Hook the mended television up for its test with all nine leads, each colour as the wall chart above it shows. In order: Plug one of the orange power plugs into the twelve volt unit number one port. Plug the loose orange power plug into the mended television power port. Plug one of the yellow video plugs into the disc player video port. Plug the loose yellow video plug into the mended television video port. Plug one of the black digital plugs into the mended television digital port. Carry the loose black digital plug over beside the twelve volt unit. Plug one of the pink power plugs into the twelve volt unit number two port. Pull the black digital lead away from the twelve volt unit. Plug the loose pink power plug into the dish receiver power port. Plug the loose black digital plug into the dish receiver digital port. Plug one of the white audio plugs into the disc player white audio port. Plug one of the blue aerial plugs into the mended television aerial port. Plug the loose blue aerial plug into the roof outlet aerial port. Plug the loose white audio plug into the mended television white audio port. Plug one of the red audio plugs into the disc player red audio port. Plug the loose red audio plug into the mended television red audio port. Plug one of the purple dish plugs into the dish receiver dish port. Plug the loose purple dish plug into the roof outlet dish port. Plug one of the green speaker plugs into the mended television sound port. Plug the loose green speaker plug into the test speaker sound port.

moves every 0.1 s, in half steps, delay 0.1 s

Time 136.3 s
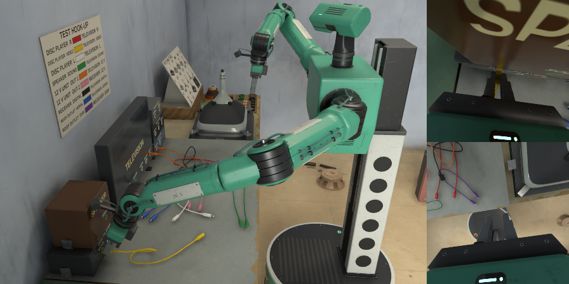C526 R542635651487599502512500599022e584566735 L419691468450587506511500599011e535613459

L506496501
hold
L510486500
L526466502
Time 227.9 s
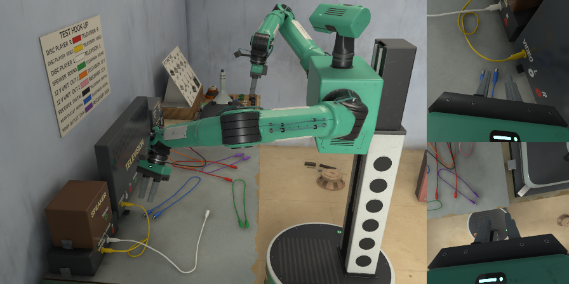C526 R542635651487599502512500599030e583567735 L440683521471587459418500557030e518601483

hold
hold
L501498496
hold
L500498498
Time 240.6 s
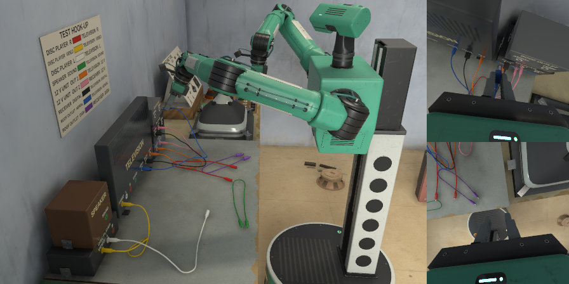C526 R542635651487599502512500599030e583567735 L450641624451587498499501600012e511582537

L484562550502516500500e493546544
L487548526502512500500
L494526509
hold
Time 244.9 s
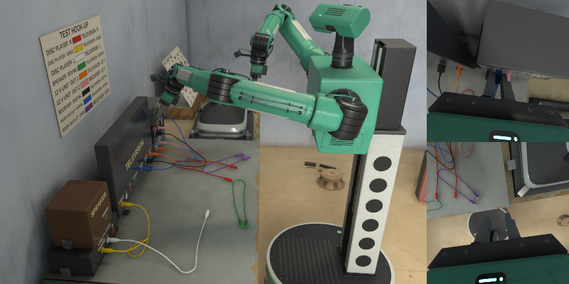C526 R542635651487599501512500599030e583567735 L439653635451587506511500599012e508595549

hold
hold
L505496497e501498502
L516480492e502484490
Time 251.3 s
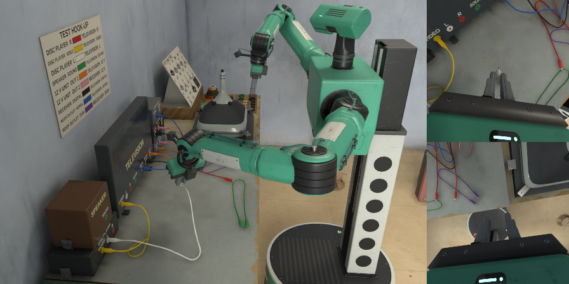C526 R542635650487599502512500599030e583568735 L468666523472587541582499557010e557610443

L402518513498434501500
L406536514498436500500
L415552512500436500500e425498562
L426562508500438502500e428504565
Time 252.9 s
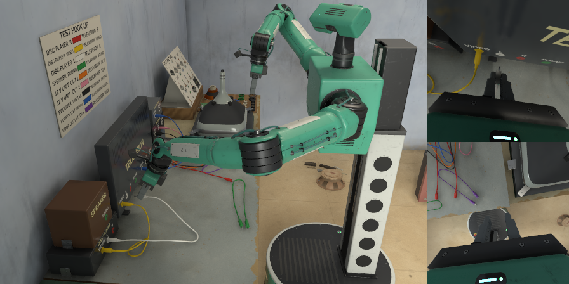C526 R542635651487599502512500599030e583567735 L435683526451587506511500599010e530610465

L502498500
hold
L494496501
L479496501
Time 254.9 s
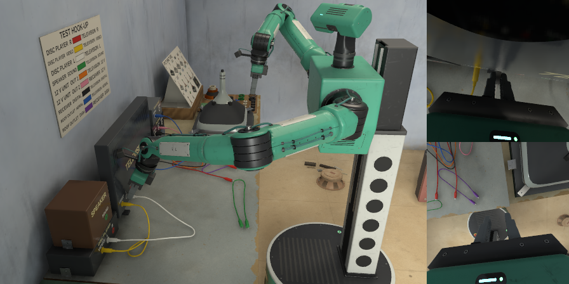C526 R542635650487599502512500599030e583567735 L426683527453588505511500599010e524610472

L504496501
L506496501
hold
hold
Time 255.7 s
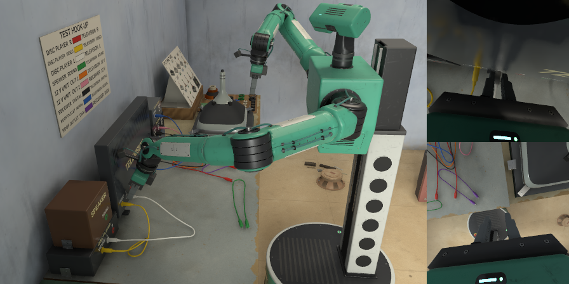C526 R542635651487599502512500599030e583567735 L426683527452587505511500599014e525610471

L502498499
L510488500
L526468504
L544460515500516500500
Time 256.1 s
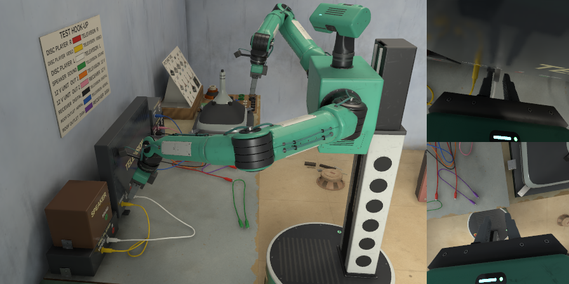C526 R542635651487599502512500599030e583567735 L428681527452588505511500599022e525610470

L559468529500542500500
L563480538500560500500e529496468
L560486542502566500500e523502475
L557490543502566500500e517506482
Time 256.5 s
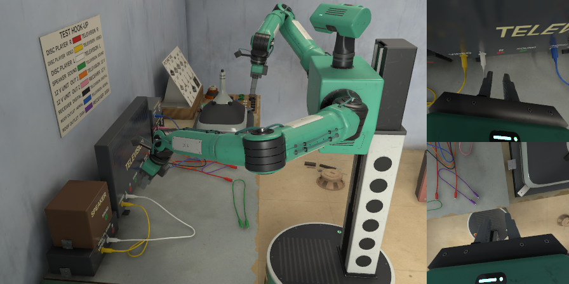C526 R542635650487599502512500599030e583568735 L440675534456587521543500590022e531608463

L557494543500564500500
L559494543500564500500
L559496543500566500500
L557498545500566500503
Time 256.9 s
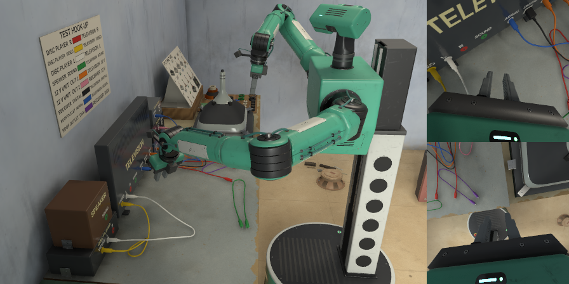C526 R542635651487599502512500599030e583568735 L452674543471587539581500559022e535609459

L557498545500566500500
L559500545500564500500e484508517
L559500545500564498500
L557500545500566498500
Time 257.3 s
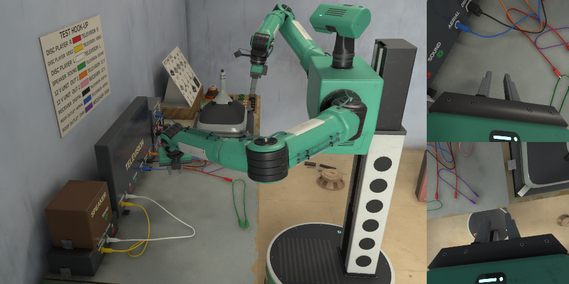C526 R542635650487599502512500599030e583568735 L465674553493587548599500513025e533613461

L557502543500566500500
L557502543502564500500e471508536
L557502545502564500500
L555502544500564500500
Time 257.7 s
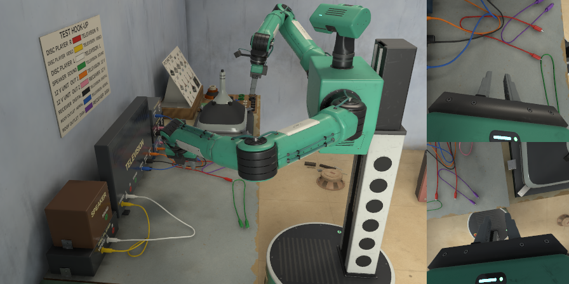C526 R542635651487599502512500599030e583568735 L477675563518587546593500464025e528615467

L557504545500564500500
L557504543500564500503e464508555
L557504543500564500500e462504563
L555504544500564500500e463500565
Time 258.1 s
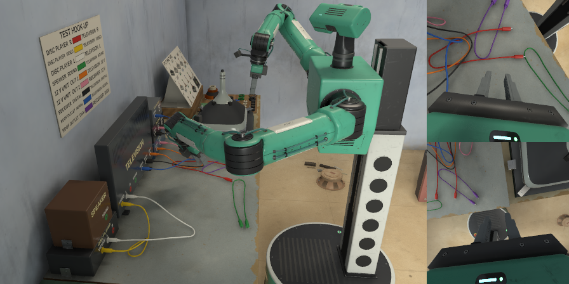C526 R542635651487599502512500599030e583567735 L489676573538587532565500424028e520617477

L555506544500564500500
L555506543500564500500
L557508543500564500500
L555510543500564500500e473506578
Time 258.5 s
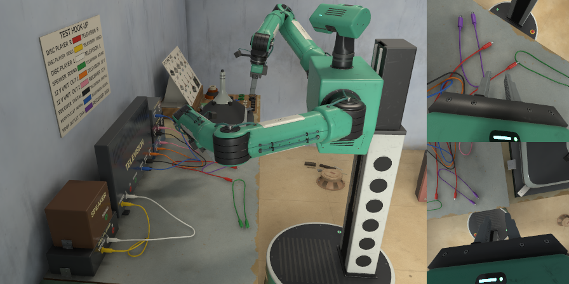C526 R542635651487599502512500599030e583568735 L501678583548587510521500402028e513618492

L555510543500564498500e476504583
L555512543500564498500e477504585
Re500506500 L553516542500564500500e483506586
L547512536500556500500e488504573
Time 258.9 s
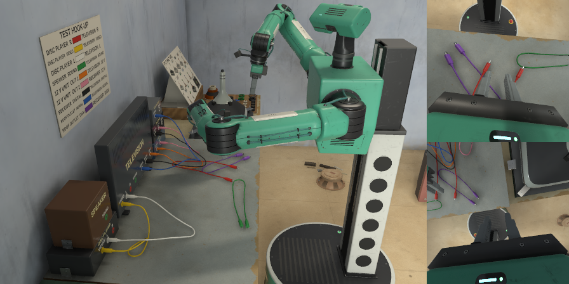C526 R542636651487599502512500599030e583568735 L513681593548586485471500404028e507619509

L535508527502542500500
L523510514500526500500
hold
L502500499500502500500
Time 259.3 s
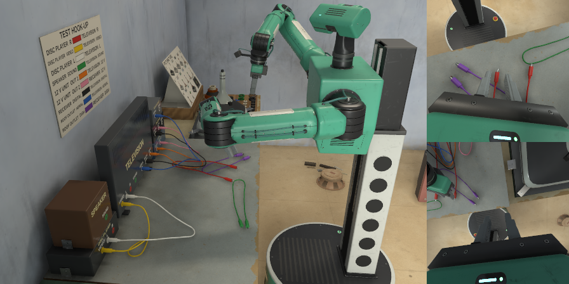C526 R542635651487599502512500599030e583568735 L519683598542586472446500416028e505620522

hold
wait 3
L501498496
hold
hold
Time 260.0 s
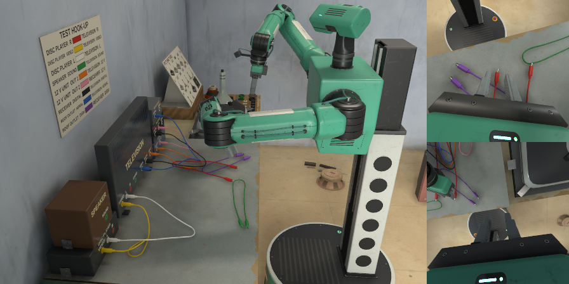C526 R542635651487599501512500599030e583568735 L519683598542586472446500416028e505620522

hold
L502524499
L501550496502498500500
L501556496
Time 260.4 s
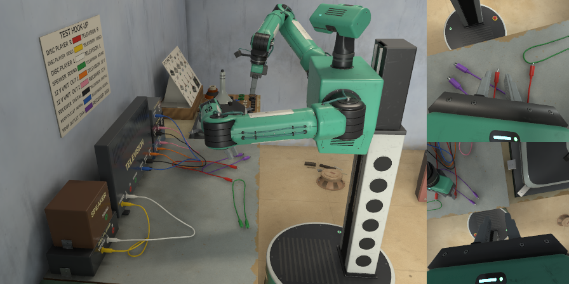C526 R542635651487599501512500599030e583568735 L519687598542586472446500416028e505621522

L501550496500498500500
L502536499e501514504
L502522499
hold
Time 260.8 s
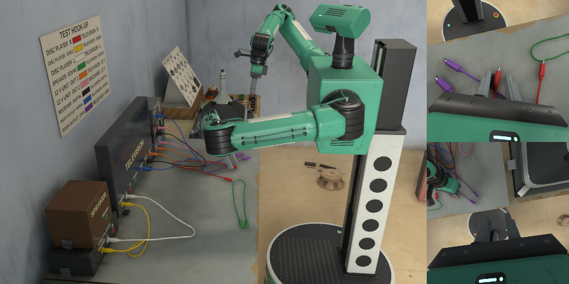C526 R542635651487599502512500599030e584568735 L519697598543586473447500415028e506627523

hold
L500502498500500500472
hold
hold
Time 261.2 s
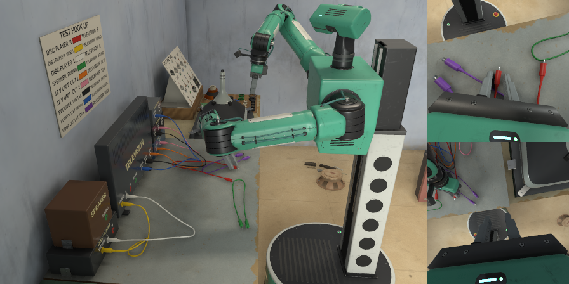C526 R542635651487599502512500599030e584568735 L519697598543586473447500415013e505627523

hold
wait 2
L503474497502496500500
L501444496502490500500
L499408496500474500500e500454467
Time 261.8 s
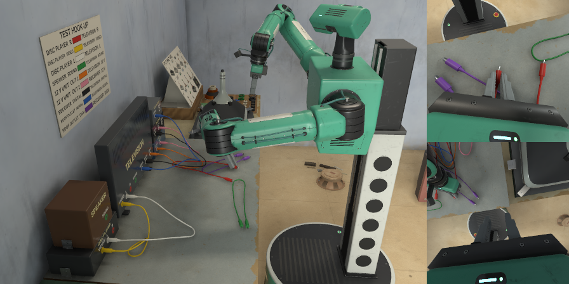C526 R542635651487599501512500599030e584568735 L519695598543586474448500415010e505627522

L501386494498456500500e502446457
Re496496499 L500376490500444500500e509442440
L499376487500440500500e513444431
L499376485500438498500e518438434
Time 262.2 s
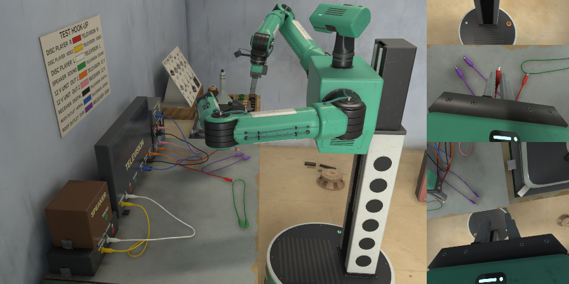C526 R542635651487599501512500599030e583567735 L518672597548587488476500403010e506615512

L499376485500438498500e523440433
L498376485500438498500e528440437
L496374484500438500500e531438440
L496378484500438500500e534442445
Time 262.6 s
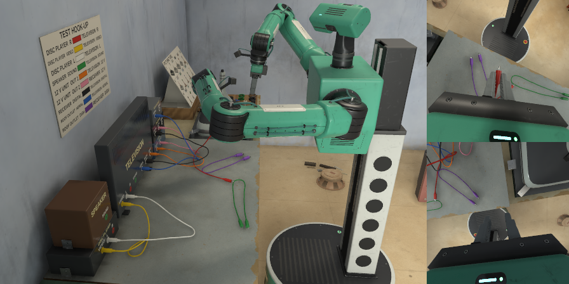C526 R542635651487599501512500599030e584567735 L518645594549587512523500403010e512601497

L492378484500438500500e540436446
L486378480499438498500e543438451
L481378477499438498500e544442455
L477380476500438500500e545444462
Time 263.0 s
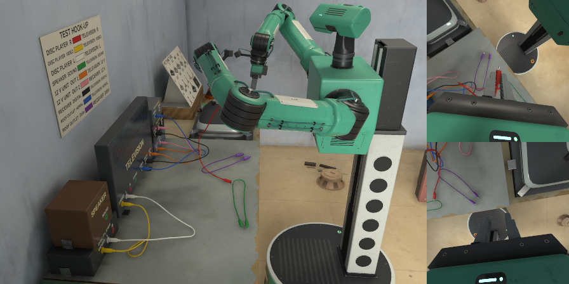C526 R542635651487599502512500599030e584567735 L516618590538587532565500424010e521587485

L476380473500438500500e547442466
L476380473500438500500e547440475
L477380476500438500500e547440483
L480382481508438500500e546450482
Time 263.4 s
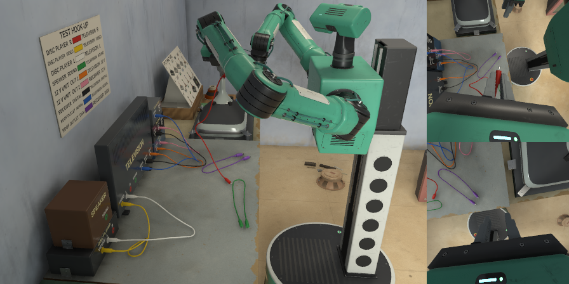C526 R542635651487599502512500599030e583567735 L510592584519586546593500463010e532573477

L483388484517442498500e545462478
L488394489529446501500e544474472
L493400494536448503500e545484466
L490410498537450507500e543490467
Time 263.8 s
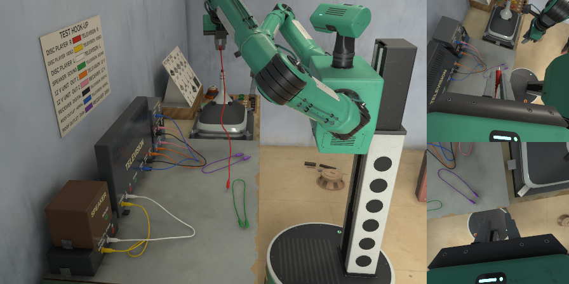C526 R542635651487599502512500599030e583567735 L506567581496580560600500507010e542564472

L478426499536452511500e540492471
L457464500535450515500e534498471
L435506498531446516500e529502474
L419538484523444514500e526500480
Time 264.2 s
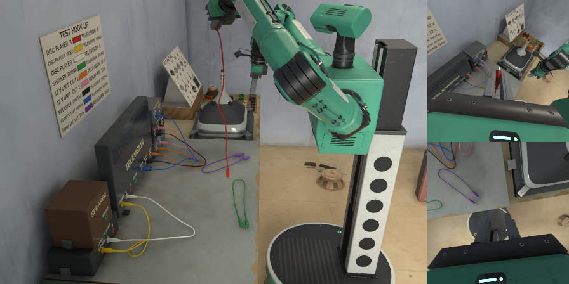C526 R542635651487599502512500599030e583567735 L500552580464559572590501544010e551562465

L417552467517442515500
L424546440513440515500
L434534416511440515500
L441524399507438512500e524500485
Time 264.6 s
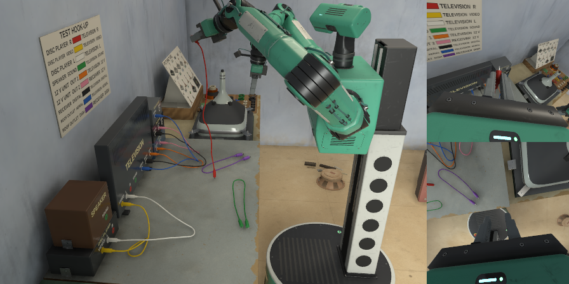C526 R542635651487599502512500599030e583567735 L482561573429543556562500578010e557562461

L445520390504438509500e518496492
L449524389499444504500e508504492
L450532387499456498500e503516486
L449544389498472493500e507534473
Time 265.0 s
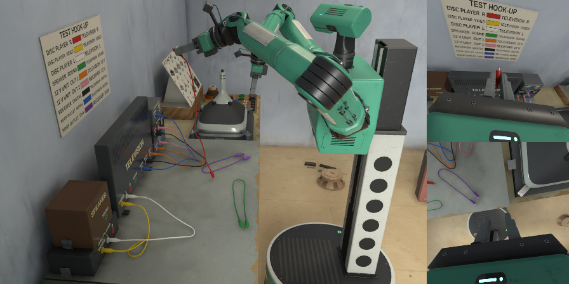C526 R542635651487599502512500599030e583567735 L470566550409536522524500597010e562563457

L452554393497488489500e509550463
L457566401497496487500e512558460
L461574408498500485500e511556466
L465584417498500483500e507550473
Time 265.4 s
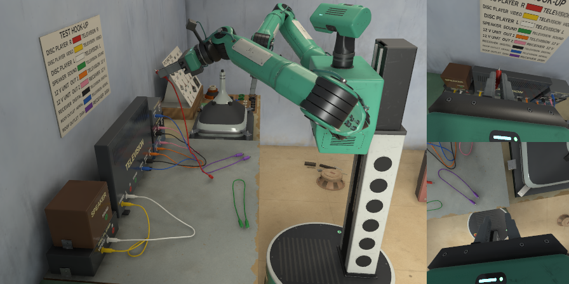C526 R542635650487599502512500599030e583567735 L459578527410542510511500599010e564573450

L467594424497500481500e503546478
L470600431497500481500e500542484
L472602438497500481500e493544488
L477608445497498479500e488542491
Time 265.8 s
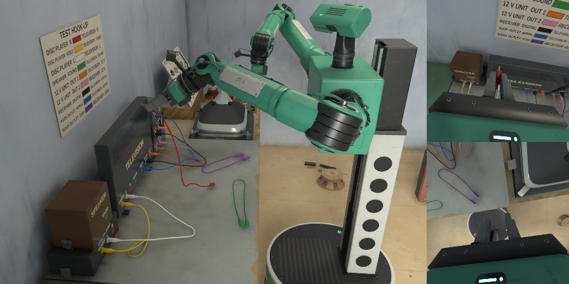C526 R542635650487599502512500599030e583567735 L451599510417555510512500599010e566584444

L481614452498498477500e486532497
L483616459498500477500e484528500
L484616463498500477500e477532502
L485618468498500477500
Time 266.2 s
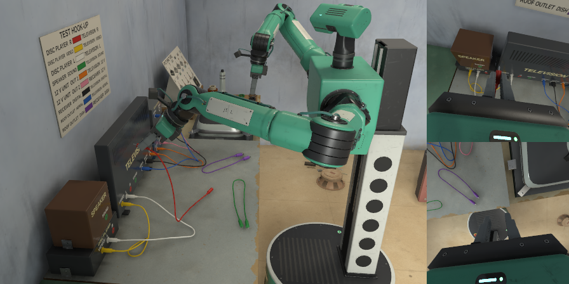C526 R542635650487599502512500599030e583567735 L446625498428569509511500599010e563592443

L487620470496500476500
L485620476496500476500
L483620484497500479500
L483620487498500483500
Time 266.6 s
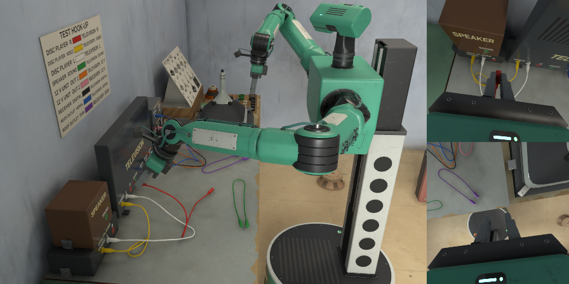C526 R542635650487599502512500599030e583567735 L442652491442581507512500599010e556598445

L482618491497500487500
L473612493498500491500
L464602497
L465576502
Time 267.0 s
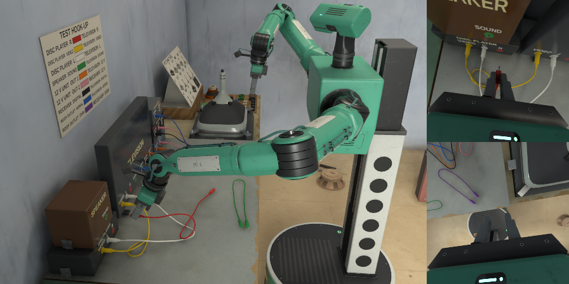C526 R542635650487599502512500599030e583567735 L437679489451587506512500599010e546604451

L470546503
L485518502
hold
hold
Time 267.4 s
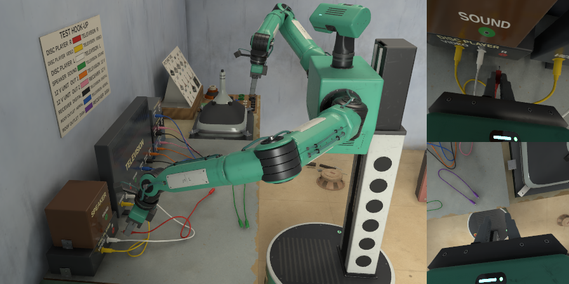C526 R542635650487599502512500599030e583567735 L430691489451587506512500599010e539609456

hold
hold
L501498502
hold
L503496505
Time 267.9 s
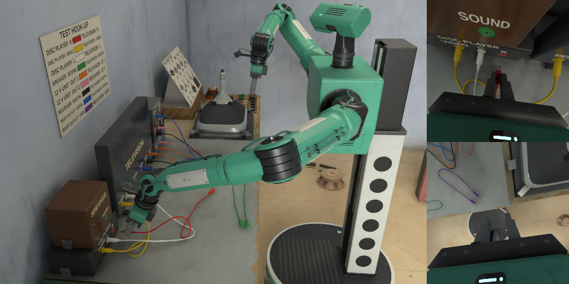C526 R542635650487599502512500599030e583567735 L430691489451587506512500599010e539609456

hold
hold
hold
L487496503e486494515
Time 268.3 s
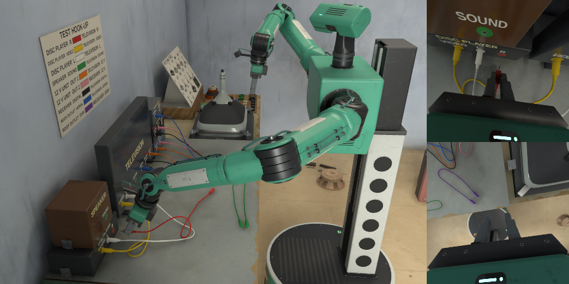C526 R542635650487599502512500599030e583567735 L430691490451587506512500599010e539609456

L476496506500498502500
L476496506
L484498504
L489496501
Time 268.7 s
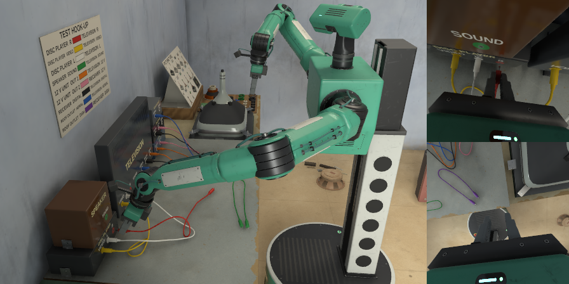C526 R542635651487599502512500599030e584568735 L426691490450587505511500599010e535609459

L489496501
L489496501
L491498502
L493498502
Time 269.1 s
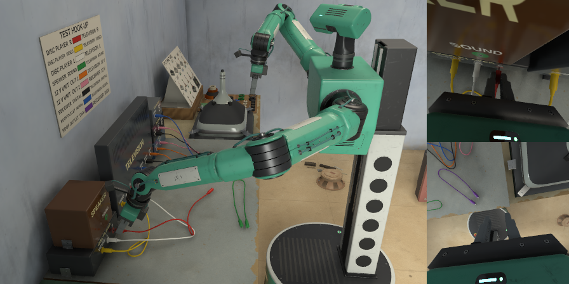C526 R542635650487599502512500599030e584567735 L424691491451587505511500599010e534610461

L496498501
hold
hold
L491498502
L487498503
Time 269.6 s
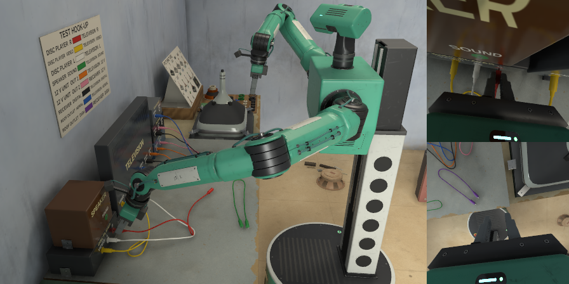C526 R542635650487599502512500599030e584568735 L423691491451587505511500599010e533610461

L485498502
L483498502
hold
L489498501
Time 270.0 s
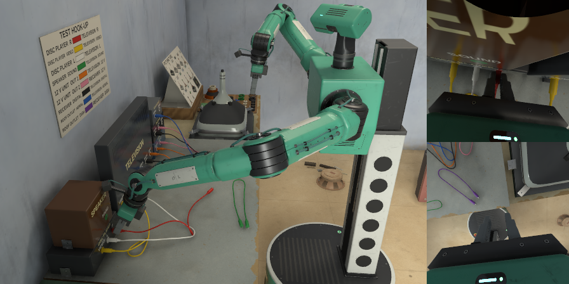C526 R542635650487599502512500599030e583568735 L422691491452587505511500599010e532610463

L498498501
L504498501
L506498501
hold
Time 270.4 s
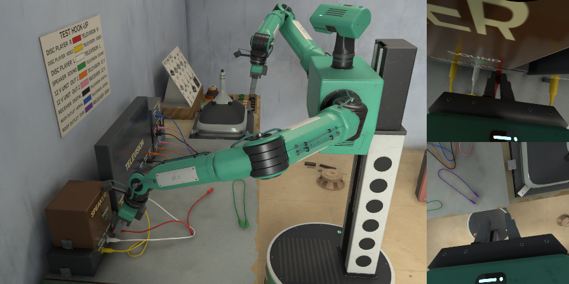C526 R542635650487599502512500599030e583568735 L422691491450587505511500599010e532610462

hold
L504496501502500500512
hold
L504498501
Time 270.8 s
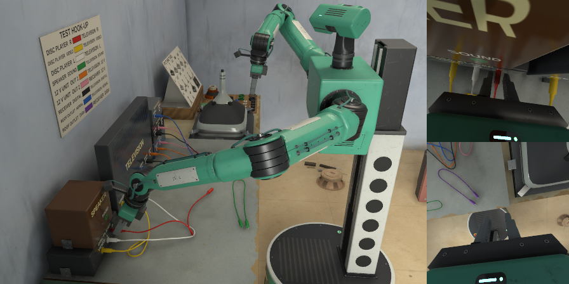C526 R542635650487599502512500599030e584568735 L422691491450586505510500599022e533610461

hold
L510486502
L526466504500502500500
L547456518500514500500e530478472
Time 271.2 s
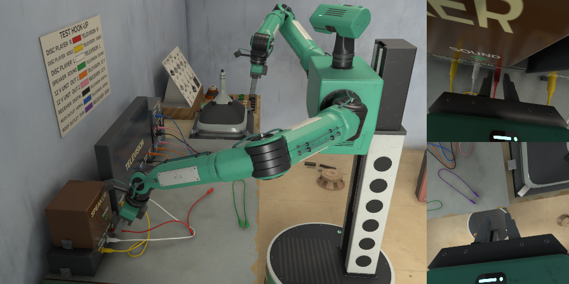C526 R542635650487599502512500599030e584568735 L424689491450586506511500599022e534610461

L565460539498536500500e539480466
L575470556498552500500
L579480563500560498500
L576484566500564498503
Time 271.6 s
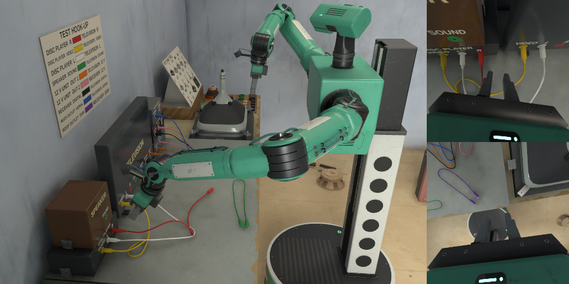C526 R542635650487599502512500599030e584567735 L438681500454587519539501592022e542606453

L576488568500564500500
L577490571500564500500e513504491
L577492573500564498500
L575496572500564498500
